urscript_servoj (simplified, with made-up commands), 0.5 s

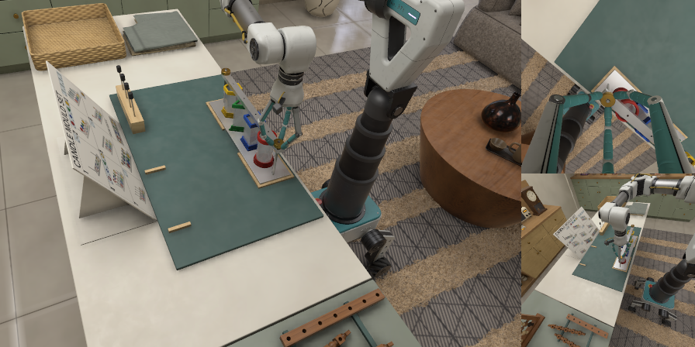R joints 89 21 -90 105 -93 89 -19, 410 44 935, 0 0 -100, 23 -97 0, 24, tips 0 -19 199, 15 9 199, -16 9 199. Torso joints 357. Base. Camera 881 711 1664, -37 -58 -73, -89 44 10
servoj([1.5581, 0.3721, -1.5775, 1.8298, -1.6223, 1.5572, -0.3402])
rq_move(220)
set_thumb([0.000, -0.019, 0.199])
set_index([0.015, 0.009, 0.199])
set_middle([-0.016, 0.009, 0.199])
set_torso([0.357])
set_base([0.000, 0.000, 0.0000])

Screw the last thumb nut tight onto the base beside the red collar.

servoj([1.5466, 0.3727, -1.5625, 1.8252, -1.6252, 1.5709, 0.8654])
rq_move(242)
set_thumb([0.000, -0.004, 0.194])
set_index([-0.003, -0.001, 0.192])
set_middle([0.003, -0.004, 0.191])
set_base([0.000, 0.000, 0.0001])
